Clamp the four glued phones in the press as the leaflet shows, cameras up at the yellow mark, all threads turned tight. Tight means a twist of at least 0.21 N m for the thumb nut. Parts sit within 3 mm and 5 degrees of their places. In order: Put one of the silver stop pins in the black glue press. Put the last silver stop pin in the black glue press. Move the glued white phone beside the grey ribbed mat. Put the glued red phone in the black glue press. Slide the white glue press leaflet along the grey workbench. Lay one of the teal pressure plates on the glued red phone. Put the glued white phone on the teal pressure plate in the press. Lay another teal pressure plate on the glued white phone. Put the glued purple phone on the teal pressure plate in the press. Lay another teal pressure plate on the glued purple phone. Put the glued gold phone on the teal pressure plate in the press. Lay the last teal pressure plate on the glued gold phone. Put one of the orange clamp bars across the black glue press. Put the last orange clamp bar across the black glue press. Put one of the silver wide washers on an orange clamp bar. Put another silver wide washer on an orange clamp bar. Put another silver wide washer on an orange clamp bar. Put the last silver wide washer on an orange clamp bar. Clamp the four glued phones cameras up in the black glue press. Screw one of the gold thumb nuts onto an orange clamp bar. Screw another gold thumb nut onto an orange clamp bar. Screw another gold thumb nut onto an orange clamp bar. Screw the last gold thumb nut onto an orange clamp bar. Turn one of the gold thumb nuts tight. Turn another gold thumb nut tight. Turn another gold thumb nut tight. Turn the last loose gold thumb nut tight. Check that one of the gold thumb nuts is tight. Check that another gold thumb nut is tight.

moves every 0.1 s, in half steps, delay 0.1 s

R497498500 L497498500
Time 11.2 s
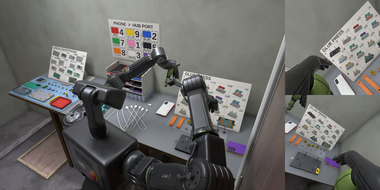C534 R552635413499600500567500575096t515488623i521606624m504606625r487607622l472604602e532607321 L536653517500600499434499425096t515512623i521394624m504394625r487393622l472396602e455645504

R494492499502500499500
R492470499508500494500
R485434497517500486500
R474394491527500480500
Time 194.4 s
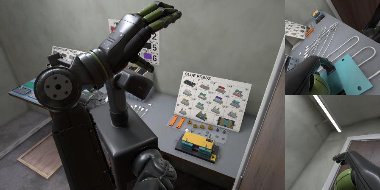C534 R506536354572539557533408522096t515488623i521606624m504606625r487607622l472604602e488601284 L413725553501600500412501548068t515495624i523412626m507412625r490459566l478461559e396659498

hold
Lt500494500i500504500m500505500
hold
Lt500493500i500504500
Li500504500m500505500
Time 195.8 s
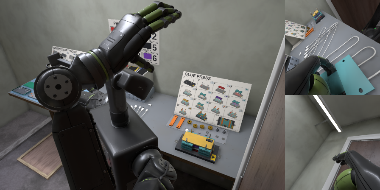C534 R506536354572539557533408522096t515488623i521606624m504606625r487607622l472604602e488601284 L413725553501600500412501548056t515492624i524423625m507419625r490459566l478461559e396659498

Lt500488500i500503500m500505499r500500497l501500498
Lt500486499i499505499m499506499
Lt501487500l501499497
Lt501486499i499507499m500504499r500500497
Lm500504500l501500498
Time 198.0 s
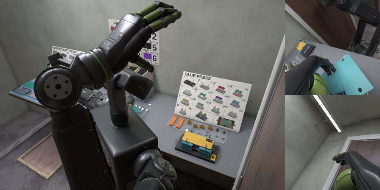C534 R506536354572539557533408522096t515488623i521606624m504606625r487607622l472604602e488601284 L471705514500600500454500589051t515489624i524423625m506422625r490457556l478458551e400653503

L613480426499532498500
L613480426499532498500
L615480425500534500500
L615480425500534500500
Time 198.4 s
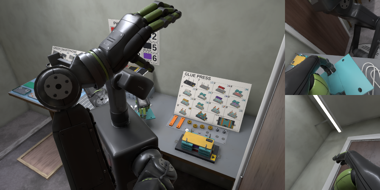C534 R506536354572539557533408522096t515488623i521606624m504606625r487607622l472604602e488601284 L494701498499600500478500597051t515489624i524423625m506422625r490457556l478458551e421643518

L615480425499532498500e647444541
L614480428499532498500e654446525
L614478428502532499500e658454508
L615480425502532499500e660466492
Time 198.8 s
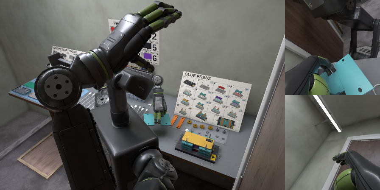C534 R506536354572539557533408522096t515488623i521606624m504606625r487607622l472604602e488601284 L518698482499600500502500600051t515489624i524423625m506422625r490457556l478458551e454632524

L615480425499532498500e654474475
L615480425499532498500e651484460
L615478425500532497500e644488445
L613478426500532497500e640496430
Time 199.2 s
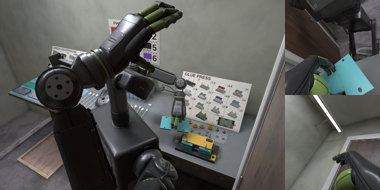C534 R507536354572539557533408522096t515488623i521606624m504606625r487607622l472604602e488601284 L543693466499600500526500597051t515489624i524423625m506422625r490457556l478458551e487628515

L606482430502532499500e626504420
L598486433502530499500e614510412
L579498447500524500500e589516420
L547516469499514498500e551518449
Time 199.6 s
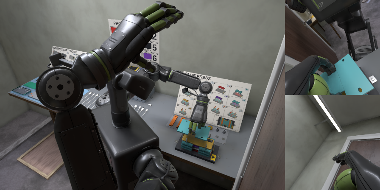C534 R507536354572540557533408522096t515488623i521606624m504606625r487607622l472604602e488601284 L564691451499600500546500589051t515489624i524423625m506422625r490457556l478458551e511630497

L519522489500506497500
L504510499
hold
hold
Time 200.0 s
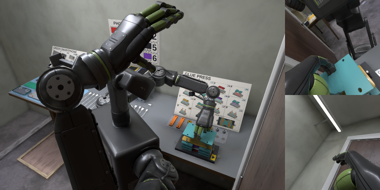C534 R507536354572540557533408522096t515488623i521606624m504606625r487607622l472604602e488601284 L566694450500600500549500587051t515489624i524423625m506422625r490457556l478458551e514632494

hold
hold
Li499508499m500505498
L495498504
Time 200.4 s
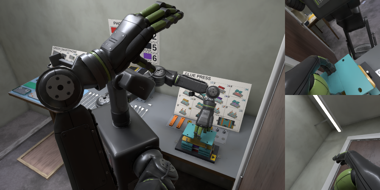C534 R507536354572540557533408522096t515488623i521606624m504606625r487607622l472604602e488601284 L566694449500600500549500587051t515489624i524423625m506422625r490457556l478458551e514632494

hold
hold
hold
hold
L498500501
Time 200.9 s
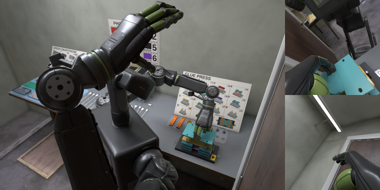C534 R507536354572539557533408522096t515488623i521606624m504606625r487607622l472604602e488601284 L566694450500600500549500587051t515489624i524423625m506423624r490457556l478458551e514632495

L498504504
L499508506499498498500
L499510506
L498508504
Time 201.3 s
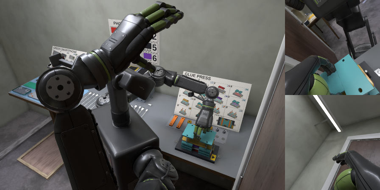C534 R507536354572539557533408522096t515488623i521606624m504606625r487607622l472604602e488601284 L566696450501600500548500588051t515489624i524423625m506423624r490457556l478458551e514633495

L499508506499500498500
L499508506499498498500
L499508506500498497500
L500506503
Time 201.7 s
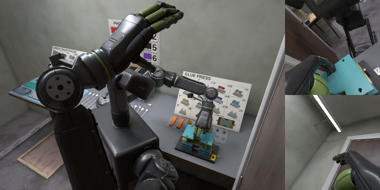C534 R507536354572540557533408522096t515488623i521606624m504606625r487607622l472604602e488601284 L566698451502600499547500588051t515489624i524423625m506423624r490457556l478458551e513634496

L498506501
L497508500
L497508500
L498508501
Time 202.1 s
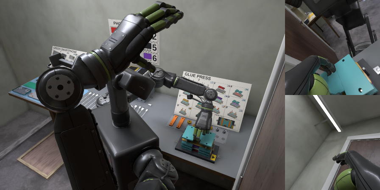C534 R507536354572539557533408522096t515488623i521606624m504606625r487607622l472604602e488601284 L566700451502600500547499588051t515489624i524423625m506423624r490457556l478458551e513635496

L498508501
hold
L498500501
hold
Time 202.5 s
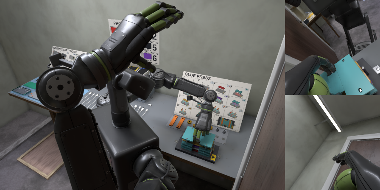C534 R507536354572539557533408522096t515488623i521606624m504606625r487607622l472604602e488601284 L566702451502600500547499588051t515489624i524423625m506423624r490457556l478458551e513636496

hold
L498508501
L498518501e503506497
L498520501e503508497
L500514500e503508497
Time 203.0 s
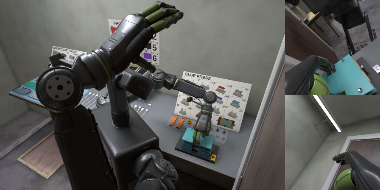C534 R507536354572539557533408522096t515488623i521606624m504606625r487607622l472604602e488601284 L566705451502600500547499588051t515489624i524423625m506423624r490457556l478458551e514638496

L498508501e500504500
hold
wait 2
L498500501t501493500i499504500m500502500
Lt500501500i500501500m500501500
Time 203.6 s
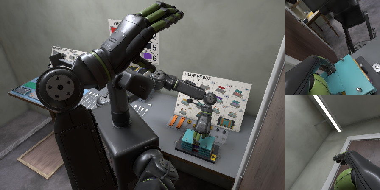C534 R507536354572539557533408522096t515488623i521606624m504606625r487607622l472604602e488601284 L566706451502600500547499588051t515489624i524423625m506423624r490457556l478458551e514638496

Lt500502500i500498500m500498500
L500494500t500504500i500495500m500496500
L500476500t500509500i500486500m500487500r500501502l500501501
L498454501498500501500t500510500i500486500m500487500r500503503l500502505
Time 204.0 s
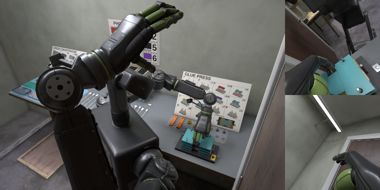C534 R507536354572540557533408522096t515488623i521606624m504606625r487607622l472604602e488601284 L566705451502600500547499588062t515494624i524417625m506418625r490458556l478458551e514637496

L498432501500500503500t500505500m500490500r500502506l500501504e496462498
L495420507501496502500r500501504l501502504e490454503
L484434534501476502500r500500503l501501504e462458532
L473462567500452503500t500499500r500500502l501501504e432476562
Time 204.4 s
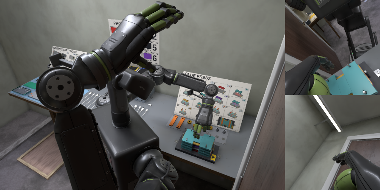C534 R507536353572539557533408522096t515488623i521606624m504606625r487607622l472604602e488601284 L565690454501600500541499591077t515500624i524408625m506408625r490460562l479461556e510629499

L463496593498436501500r500500502e405490580
L457524604497426500500r500500502e392502580
L455536608497422500500r500500502l500500501e384508571
L456536607497424500500r500500502e381512558
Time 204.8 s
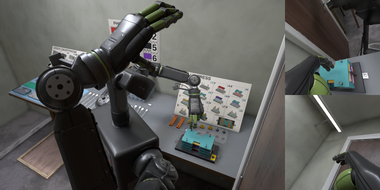C534 R507536354572540557533408522096t515488623i521606624m504606625r487607622l472604602e488601284 L557693475500600499489501599077t515499624i524408625m506408625r490460564l479461559e488629515

L455534605499424498500e384510545
L455536605500424500500r500500501
L457536604499424498500
L460540601499426498500
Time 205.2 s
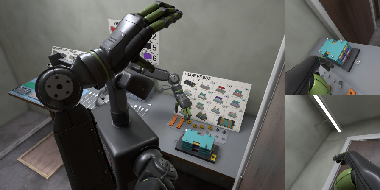C534 R507536354572539557533408522096t515488623i521606624m504606625r487607622l472604602e488601284 L547701498501600498437502577077t515499624i524408625m506408625r490460566l479461559e463632523

L465548586500436500500
L474554566500452500500e449528504
L485552536500474500500e474534503
L496542514502490499500
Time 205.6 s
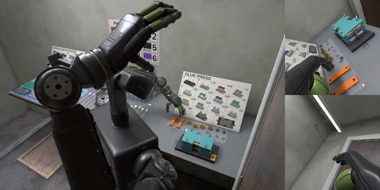C534 R506536354572539557533408522096t515488623i521606624m504606625r487607622l472604602e488601284 L541712512502600498413503549077t515499624i524408625m506408625r490460566l479461559e452638524

L501522502
L502508499
hold
L502498499
hold
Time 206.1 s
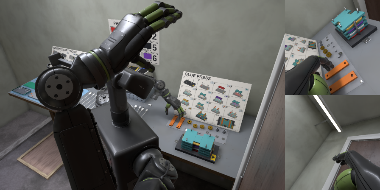C534 R506536354572539557533408522096t515488623i521606624m504606625r487607622l472604602e488601284 L541715513503600499413503548077t515499624i524408625m506408625r490460566l479461559e452639525

hold
L503500497
hold
L503498497
hold
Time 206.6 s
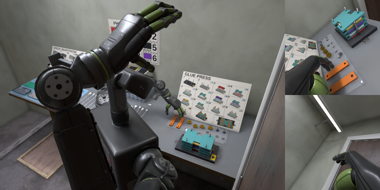C534 R507536354572539557533408522096t515488623i521606624m504606625r487607622l472604602e488601284 L541715512502600499413503549077t515499624i524408625m506408625r490460566l479461559e452639525

hold
hold
L502504499t500488500i500513500m500512500
L500508497
L500510497t500488500i500512500m500512500
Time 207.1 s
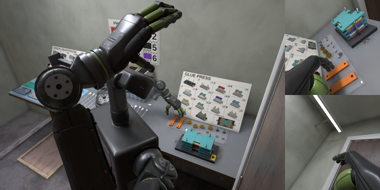C534 R506536354572539557533408522096t515488623i521606624m504606625r487607622l472604602e488601284 L541716512503600499413503549059t515491624i524417625m506417625r490460566l479461559e452639525

L500510497500498500500t500489500i500512500m500512500
L500510497t500490500i500511500m500511500
L500510497t500491500i500505500m500504500
L500510497t500497500i500504500m500504500
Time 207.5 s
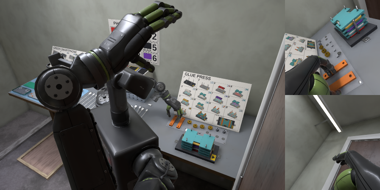C534 R506536354572539557533408522096t515488623i521606624m504606625r487607622l472604602e488601284 L541719512503600499412503548035t515479624i524429625m506429625r490460566l479461559e453640525

L500512497t500497500
L499522498t500499500i500501500m500501500
L500530500t501494499i500503500m500502500r500500499l500500499
L502520499t500498500i500501500m500501500r499500500l501500500
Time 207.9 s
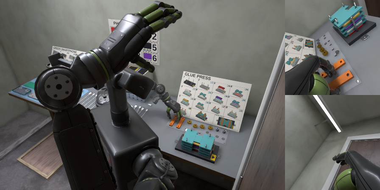C534 R506536354572539557533408522096t515488623i521606624m504606625r487607622l472604602e488601284 L541723511502600499412503548031t515476624i524431625m506430625r490460566l479461559e454642525

L503506500t501494499i500503499m500503499r500500499l500500499
Lt500501500i500499500m500500501r500500501l500500501
hold
Lt500498501i500503501m500504501
Lm500506500
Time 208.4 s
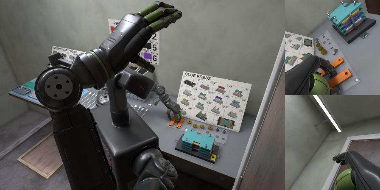C534 R506536354572539557533408522096t515488623i521606624m504606625r487607622l472604602e488601284 L541724511503600499412503548027t515474624i524432626m506432626r490460566l478461560e454643525

Lt500496500i500506500m500506499
Lt500494500i500507500m500506500
Lt500494500i500507500m500506500
Lt500497499i500502499m500501499
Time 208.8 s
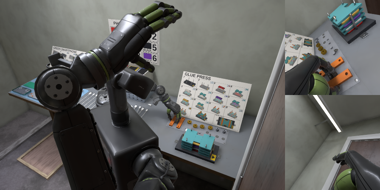C534 R506536354572539557533408522096t515488623i521606624m504606625r487607622l472604602e488601284 L541724511503600499412503548019t515472625i524438627m507438626r490460566l478461560e454643525

Lt500492497i499503498m500502498r500500498l501500498
Lt501489497i499503498m499503498r500500497
Lt501490497l501500497
Lt501490498i499505499m500505499r500500497l501500497
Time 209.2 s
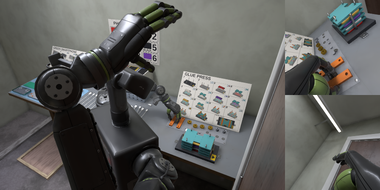C534 R506536354572539557533408522096t515488623i521606624m504606625r487607622l472604602e488601284 L541724511502600499412503548018t515471624i524438626m506438625r490460564l479461558e454643525

Lm500505498r500500497
Lr500500497l501500497
hold
L502496499r500500497l500500498
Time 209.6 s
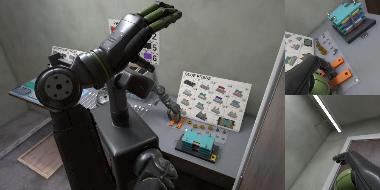C534 R506536354572539557533408522096t515488623i521606624m504606625r487607622l472604602e488601284 L541724511503600499412503548018t515471625i523438626m506438625r490460560l480461555e454643525

L502474499501500502500
L502448499r500499497l500499498
L503420497500498503500e487460497
L507406489501498504500
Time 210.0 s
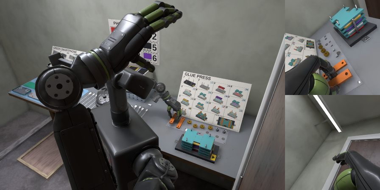C534 R507536354572540557533408522096t515488623i521606624m504606625r487607622l472604602e488601284 L541714511502600499412502547018t515471625i523438626m506438625r491460558l479460552e452638524

L525412458r499499499l500499499
L545430426
L560450403500502503500
L566462392r500498499l500499499e585450483
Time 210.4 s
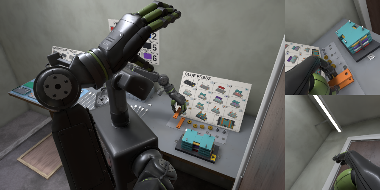C534 R506536354572539557533408522096t515488623i521606624m504606625r487607622l472604602e488601284 L549699498500600500412500547018t515471625i523438626m506438625r490459557l479459552e459629523

L568468385e593444474
L568470385e594448466
L567470387e596454456
L567466387e596454446
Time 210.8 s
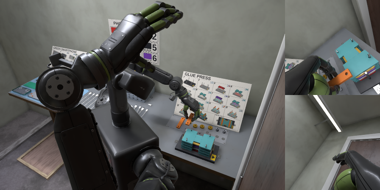C534 R507536354572539557533408522096t515488623i521606624m504606625r487607622l472604602e488601284 L564692473499600500412499548018t515471625i523438626m506438625r490457556l478458551e480618516

L567468390e594458437
L564474392e588466431
L557498406e580482433
L545524423
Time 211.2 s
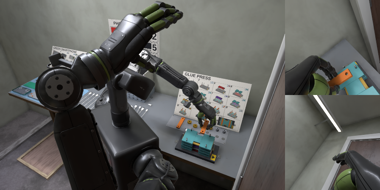C534 R507536354572539557533408522096t515488623i521606624m504606625r487607622l472604602e488601284 L577688450499600500412499548018t515471625i523438626m506438625r490457556l478458551e499611501

L525542458
L507544489500500497500
L498528504
L497508505
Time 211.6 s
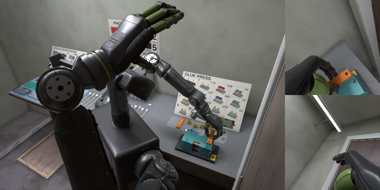C534 R507536354572540557533408522096t515488623i521606624m504606625r487607622l472604602e488601284 L581696444500600500412500548018t515471625i523438626m506438625r490457556l478458551e506613496

hold
hold
hold
hold
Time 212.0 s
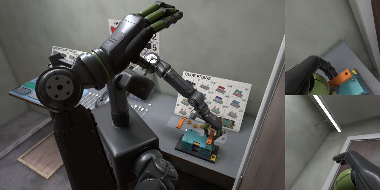C534 R507536354572539557533408522096t515488623i521606624m504606625r487607622l472604602e488601284 L581697444500600500412500548018t515471625i523438626m506438625r490457556l478458551e506613496

hold
L497498505
hold
hold
hold
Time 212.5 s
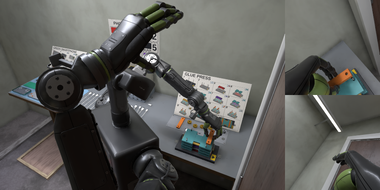C534 R507536354572539557533408522096t515488623i521606624m504606625r487607622l472604602e488601284 L580697445500600500412500548018t515471625i523438626m506438625r490457556l478458551e506613497

L498500501
L496502501
L491504502497502500500
L490504503496502498500e491514518
L490506503e491516518
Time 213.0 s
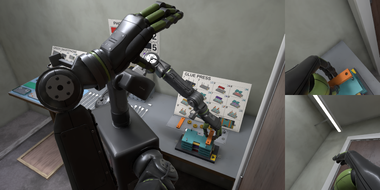C534 R507536354572539557533408522096t515488623i521606624m504606625r487607622l472604602e488601284 L579697445500600499413501548018t515471625i523438626m506438625r490457556l478458551e505615498

L493506504497500497500e495514512
L497506503
L498504501
L500508500
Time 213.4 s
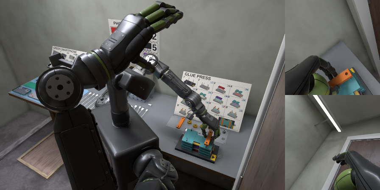C534 R507536354572539557533408522096t515488623i521606624m504606625r487607622l472604602e488601284 L578699445502600498413503548018t515471625i523438626m506438625r490457556l478458551e504617500

L500510500
L498510501
L498510501
L498510501
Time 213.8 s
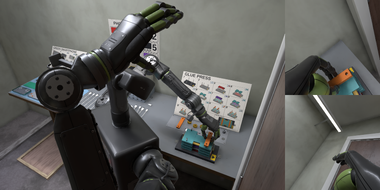C534 R507536354572539557533408522096t515488623i521606624m504606625r487607622l472604602e488601284 L578701445502600498413503549018t515471625i523438626m506438625r490457556l478458551e505618500

L500510503
L500510503
L498510501e501514504
hold
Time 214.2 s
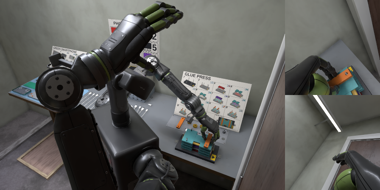C534 R507536354572539557533408522096t515488623i521606624m504606625r487607622l472604602e488601284 L578704445502600498413503549018t515471625i523438626m506438625r490457556l478458551e505620500

hold
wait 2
L500500500t500495499i500503499m500502499
Lt500499500i500501500m500501500
Lt500502500i500498500m500498500
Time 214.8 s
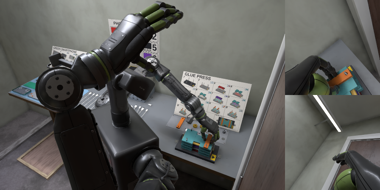C534 R507536354572539557533408522096t515488623i521606624m504606625r487607622l472604602e488601284 L578704445502600498413503548019t515471625i524438626m506438625r490457556l478458551e505620500

L500496503t500504500i500496500m500496500
L498478501501500502500t500507500i500491500m500492500r500501502l500501501
L500454503t500505500m500493500r500501504l500501504
L498428504501500502500t500502500i500495500m500496500l501502506
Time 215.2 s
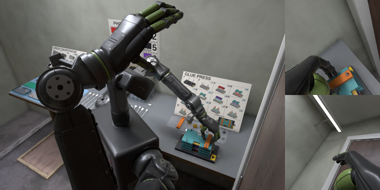C534 R507536354572539557533408522096t515488623i521606624m504606625r487607622l472604602e488601284 L578700445501600498413502549032t515477625i524430626m506431626r490458558l478459552e504618501

L495420512503500503500r500501506
L480442545i500501500l500500502e455480527
L464478582r500501505l500500502e436502548
L455508605500500500500r500501503e425524560
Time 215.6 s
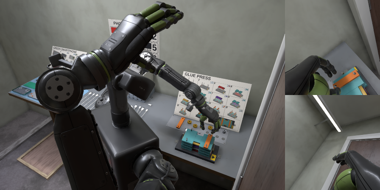C534 R507536353572539558533408522096t515488623i521606624m504606625r487607622l472604602e488601284 L575688454500600500413500549033t515477625i524429626m506430625r490459564l478460557e495615507

L452524611r500500502l501501503e422540560
L452530611499500498500r500500501l500500502e423544551
L453532609e422546544
L455530608e421548537
